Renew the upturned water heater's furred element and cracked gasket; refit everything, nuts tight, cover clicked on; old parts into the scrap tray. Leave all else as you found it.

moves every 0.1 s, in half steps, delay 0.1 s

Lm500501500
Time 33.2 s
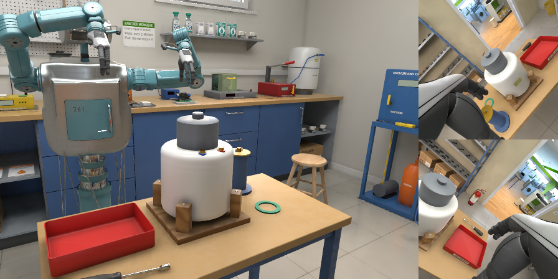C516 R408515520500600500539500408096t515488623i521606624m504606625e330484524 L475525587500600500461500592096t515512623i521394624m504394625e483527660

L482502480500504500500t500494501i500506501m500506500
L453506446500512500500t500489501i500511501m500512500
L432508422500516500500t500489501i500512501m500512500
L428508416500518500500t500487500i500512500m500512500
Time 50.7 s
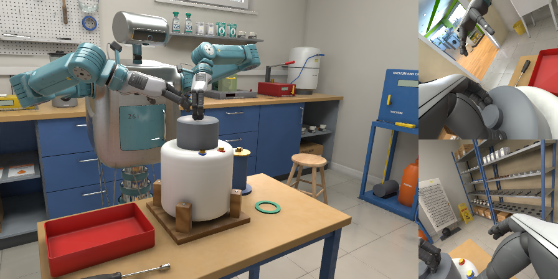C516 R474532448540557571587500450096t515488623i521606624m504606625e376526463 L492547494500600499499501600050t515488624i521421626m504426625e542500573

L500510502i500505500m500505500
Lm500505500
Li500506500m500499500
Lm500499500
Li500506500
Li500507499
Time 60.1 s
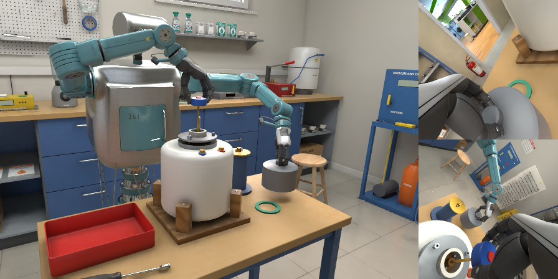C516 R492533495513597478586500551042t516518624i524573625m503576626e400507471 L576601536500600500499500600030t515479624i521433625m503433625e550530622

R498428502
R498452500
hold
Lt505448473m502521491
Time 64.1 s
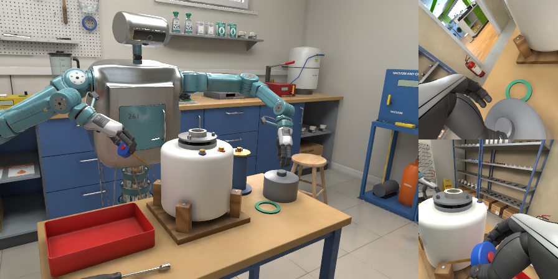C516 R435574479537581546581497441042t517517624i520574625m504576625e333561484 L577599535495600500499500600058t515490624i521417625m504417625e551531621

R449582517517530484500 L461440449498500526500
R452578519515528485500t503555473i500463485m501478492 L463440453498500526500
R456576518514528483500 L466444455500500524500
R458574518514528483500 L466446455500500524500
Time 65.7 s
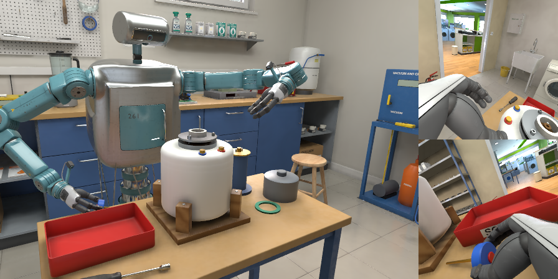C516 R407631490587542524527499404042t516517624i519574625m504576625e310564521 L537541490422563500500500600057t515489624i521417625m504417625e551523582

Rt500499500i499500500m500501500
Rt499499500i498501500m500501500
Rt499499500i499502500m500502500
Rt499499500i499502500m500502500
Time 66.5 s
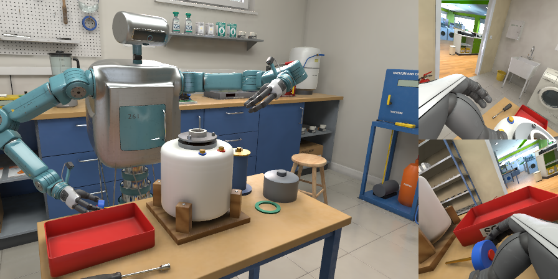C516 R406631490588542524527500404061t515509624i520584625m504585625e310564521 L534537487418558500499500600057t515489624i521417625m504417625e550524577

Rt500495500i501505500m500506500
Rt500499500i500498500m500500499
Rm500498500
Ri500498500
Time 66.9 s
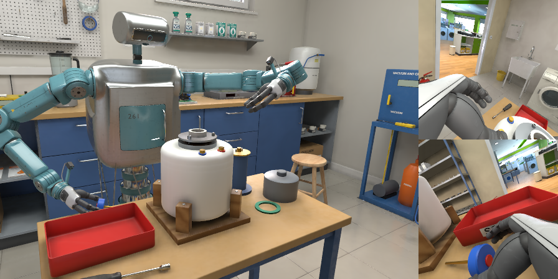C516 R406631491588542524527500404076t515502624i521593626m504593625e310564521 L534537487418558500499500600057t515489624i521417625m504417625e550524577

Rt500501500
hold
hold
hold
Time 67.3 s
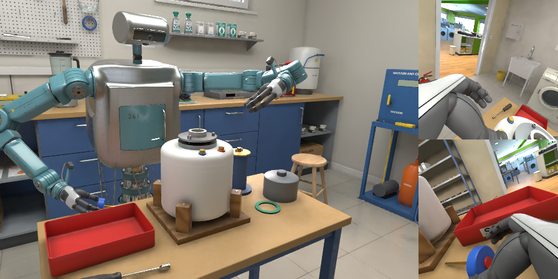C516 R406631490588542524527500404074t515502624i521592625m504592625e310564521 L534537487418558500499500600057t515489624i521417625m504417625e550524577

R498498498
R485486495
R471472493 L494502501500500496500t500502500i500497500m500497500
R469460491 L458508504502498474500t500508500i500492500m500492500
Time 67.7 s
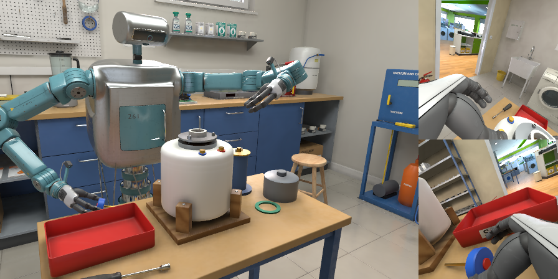C516 R404629490587542524527500404074t515502624i521592625m504592625e309562520 L534537487418558500499500600057t515489624i521417625m504417625e550524577

R471456491 L419516510501500452500t500510500i500490500m500490500
R479452494500500500500 L413518512501500448500m500492500
R485452495 L429516511502500456500
R492452497 L440514508501500464500
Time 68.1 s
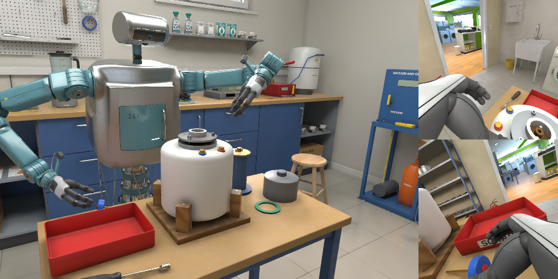C516 R399620488587542524527500404074t515502624i521592625m504592625e306550516 L520541489440580499499500600076t515498624i521408625m504408625e551519583

R494454497e499446472 L442514508501500466500
R523448492500492500500e500466484 L425518509502500456500
R561440482498480502500e505492487 L401524511502502440500
R570444477496476502500e510504481 L407528511503502443500
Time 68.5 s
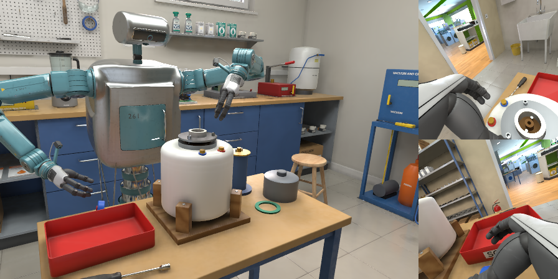C516 R402609487586543528531500405074t515502624i521592625m504592625e305540510 L506545491467594500499500600077t515499624i521407625m504407625e550512584

R560456478496480502500e515504470 L434528508500500460500
R553462483498484502500e520496460 L454526506499498472500e477464466
R547466487498486502500e522492460 L462526506500500478500
R527478491 L476516502501500486500
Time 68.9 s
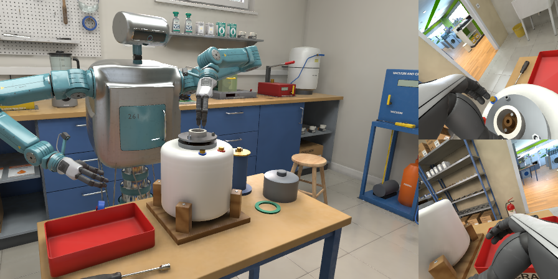C516 R414600483580545539544499410074t515502624i521592625m504592625e308540504 L494551493496600499499501600077t515499624i521407625m504407625e543501575

hold
hold
R500500500
hold
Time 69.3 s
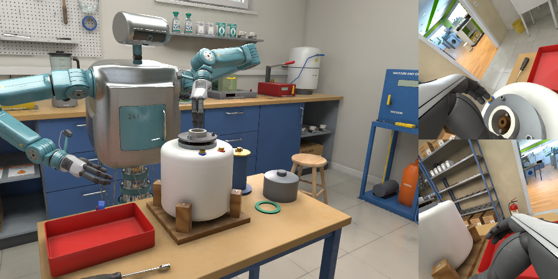C516 R416598483579546540546499411074t515502624i521592625m504592625e309539502 L492553494500600500499500600077t515499624i521407625m504407625e541499572

hold
hold
L500520500
L500540498
L500546498
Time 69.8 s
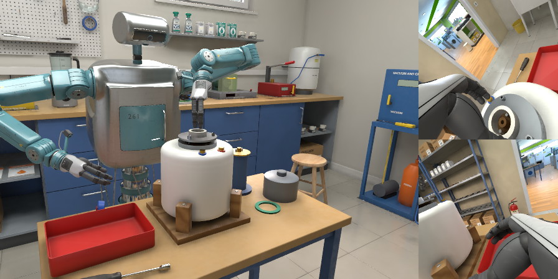C516 R416598482579545540546498411074t515502624i521592625m504592625e309539502 L492554494500600500499500600077t515499624i521407625m504407625e542500572

L500538498
L500522500
hold
hold
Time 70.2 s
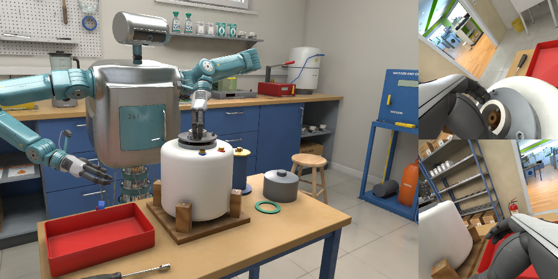C516 R416598482579546540546499411074t515502624i521592625m504592625e309539502 L492562493500600500499500600077t515499624i521407625m504407625e542504570

Lt500495500i500504500m500503500
Lt500493500i500507500m500505500
hold
Lt500494500i500506500m500505500
Lt500494500i500506500m500505500
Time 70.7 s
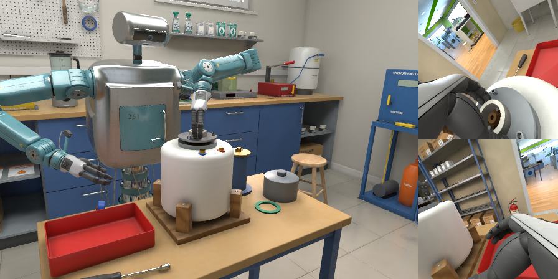C516 R416598482579545540546499411074t515502624i521592625m504592625e309539502 L492562493500600500499500600067t515494624i521413625m504410625e543504570

Li500506500m500505500
Lt499500500i500506500m500505500
Li500505500m500505500
Lt500501500i501500500m500505500
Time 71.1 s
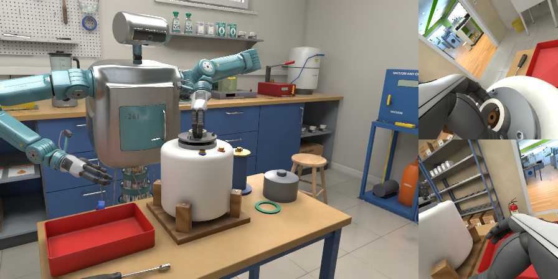C516 R416598482579545540546499411074t515502624i521592625m504592625e309539502 L492562493500600500499500600058t515490624i521419625m504416625e543504570

Li500499500m500505500
Lm500505500
Lm500501500
Lt500489500i500506500m500502500
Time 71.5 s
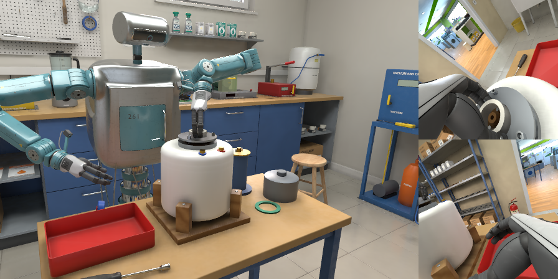C516 R416598482579545540546499411074t515502624i521592625m504592625e309539502 L492562493500600500499500600057t515492624i521419625m504421625e543504570

Lt501478498i500513499m500505499
L500498500t501471496i500518498m500508498
L500484500m500509498
L500468500t502472495i499518496m501511497e495478507
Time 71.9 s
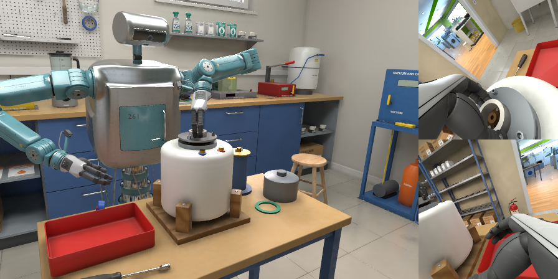C516 R416598482579545540546499411074t515502624i521592625m504592625e309539502 L492562493500600500499500600053t515489624i521421625m504421625e543503570

L500458500
L500460500
L500476500i499517497
hold
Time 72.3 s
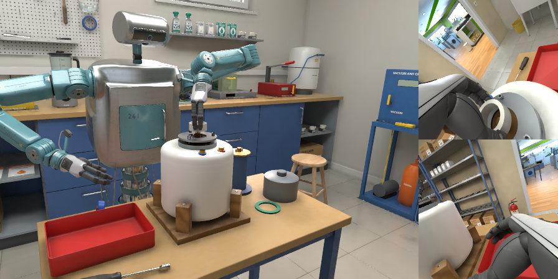C516 R416598482579545540546498411074t515502624i521592625m504592625e309539502 L492554493500600500499500600052t515489624i521422625m504422625e542499572

L500498500
hold
hold
R510494497500496500500 L509500505
R518488496500494500500 L519500510
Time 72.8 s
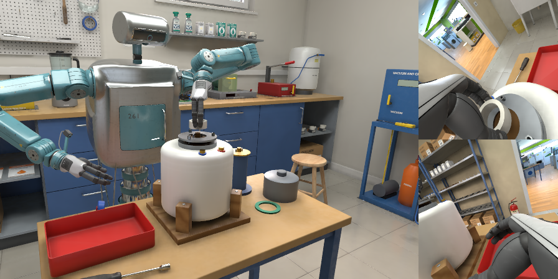C516 R416598482579545540546499411074t515502624i521592625m504592625e309539502 L492553493500600500499500600052t515489624i521422625m504422625e541499572

R522484494498494500500 L523500512
R522484494500494500500 L521500514500498500500
R522484494500492500500 L521500514
R519486492498492502500 L523500512
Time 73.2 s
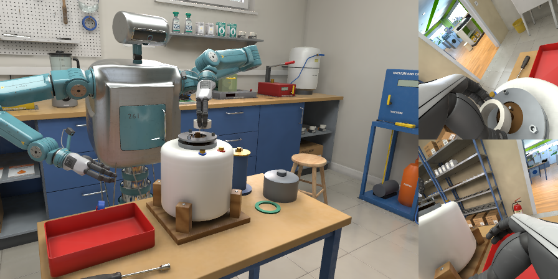C516 R420595481578546544550498413074t515502624i521592625m504592625e311540499 L496553496500600500498500600052t515489624i521422625m504422625e544500576

R521484492498494502500 L523500512502498500500
R521484492500494500500 L521500514
R522484494500494500500 L521500514
R522484494500494500500 L521502512
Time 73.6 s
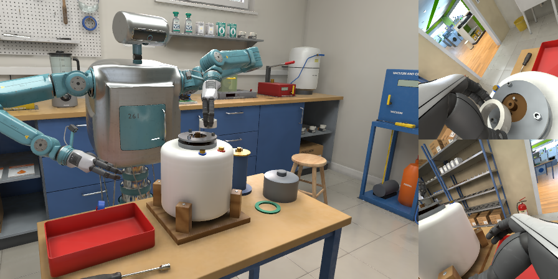C516 R425592480575547547554498416074t515502624i521592625m504592625e314540495 L501553498500600500497500600052t515489624i521422625m504422625e546502581

R522484494498494500500 L521504512500498502500
R521484492498494500500 L521504512e506504524
R520484494500494502500 L521502512
R520484494500492502500 L521502512
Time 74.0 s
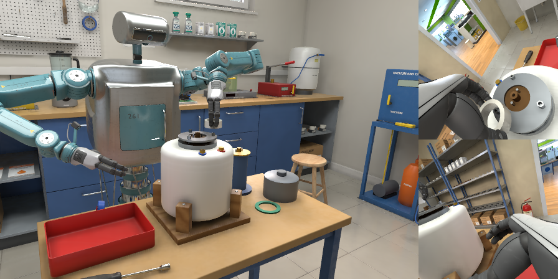C516 R429589479573547550558497418074t515502624i521592625m504592625e317539491 L506554501499600500496500600052t515489624i521422625m504422625e548504585

R522484494498492500500 L521502512500498500500
R522484494498494500500 L521504512
R522484494500494502500 L521504512
R533474489500490502500 L532512517500498500500
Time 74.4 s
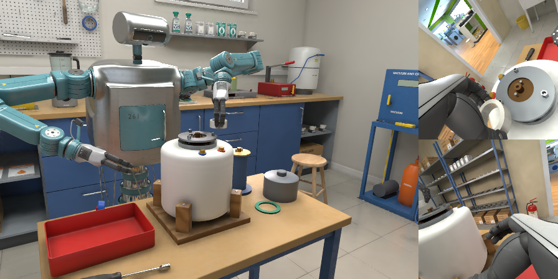C516 R433586477570548553562497422074t515502624i521592625m504592625e320536486 L510554503499600500495500600052t515489624i521422625m504422625e549505590

R553462483498484502500 L551524527500496500500
R568452479496480502500 L564536534502496502500
R580442476496476502500 L570550538502496502500e510538559
R588436474496472502500 L574562539500494502500e506540564
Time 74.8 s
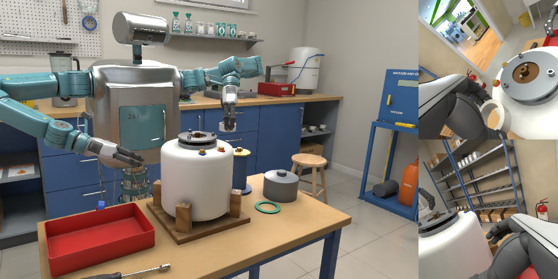C516 R443578474563550560570498429074t515502624i521592625m504592625e331530477 L520559508499600501493499600052t515489624i521422625m504422625e551511598

R592432473496472504500 L578566541500494500500e502540562
R594434475496472504500 L578568541500494500500e497538557
R592434473494472503500 L578568541500494502500
R592434473496472502500 L576568541502494502500
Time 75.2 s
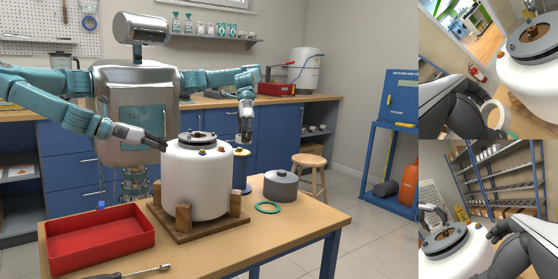C516 R461565469547553570583499445074t515502624i521592625m504592625e352519467 L536572516498600501489499599052t515489624i521422625m504422625e552519611

R592432475496474502500 L578568541502494500500
R592436475496474502500 L576568539500494500500
R580444478496476502500 L568560536
R568452479496480502500 L557550531500496502500
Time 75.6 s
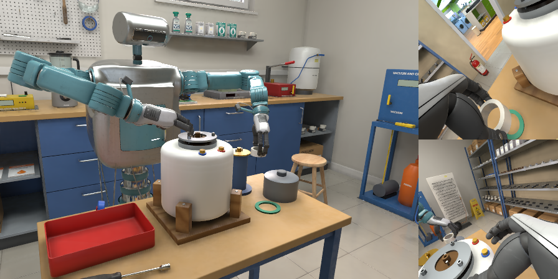C516 R480551463531556577593499463074t515502624i521592625m504592625e379514465 L553587525497600501485498599052t515489624i521422625m504422625e551526619

R557458483498484500500 L551546527
R535474489498490500500 L544550524500496500500
L538552520500496500500
L521534510
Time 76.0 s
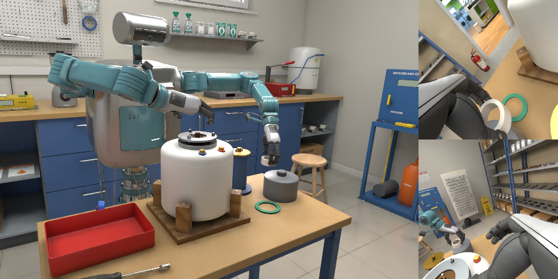C516 R491543460520557579597500476074t515502624i521592625m504592625e401515469 L564598530495600501483498598052t515488624i521422625m504422625e551529621

R498500498 L506512503
hold
hold
hold
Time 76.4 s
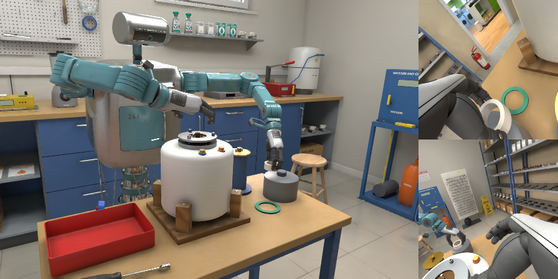C516 R491543460520558579597500475074t515502624i521592625m504592625e401515469 L567603532495600501482498598052t515489624i521422625m504422625e551529621

hold
L467442447500510524500t502479497i499513498m500508499
L432388398501520548500t501493500i500505500m500503500
L423380391499522550500t500501500i500499500m500499500
L438410418500518540500t500501500i500499500m500499500
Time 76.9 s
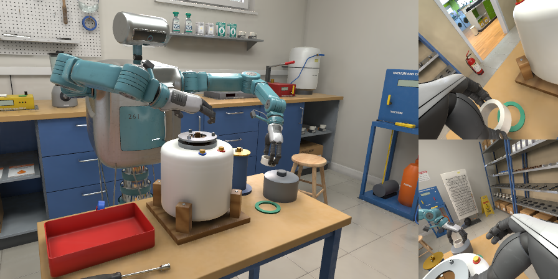C516 R491542460520558579597500475074t515502624i521592625m504592625e401515469 L559591522479598503489495599052t515489625i521422625m504421625e552527613

L450428434499514532500t500501500i500498500m500498500
L452432436499512532500t500502500i500498500m500498500
L452432436499512532500t500505500i500493500m500494500
L454434436499514532500t500509500i500488500m500489500
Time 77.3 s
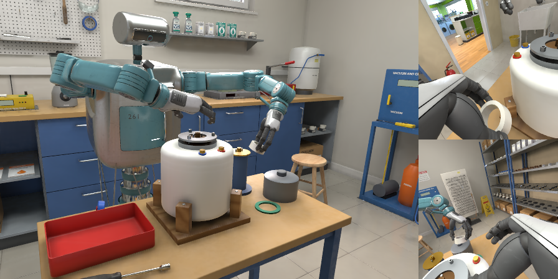C516 R491543460520558579597500475074t515502624i521592625m504592625e401515469 L546574507455589507502493600057t515491625i521419626m504419626e553524596

L454434436499514530500t500507500e486490419
L452434434499512530500e482496415
R500500500 L452432434499512530500t500501500e476508414
L452436436499514532500e469524405
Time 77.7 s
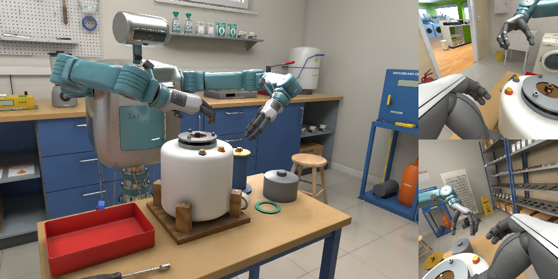C516 R491543460520558579597500475074t515502624i521592625m504592625e401515470 L535559493437577512513495599076t515499625i521408626m504409626e550523579

L452436436499514532500e458524398
L454440438501512530500e444516399
L470460459500506520500e459506428
L489486485501502508500
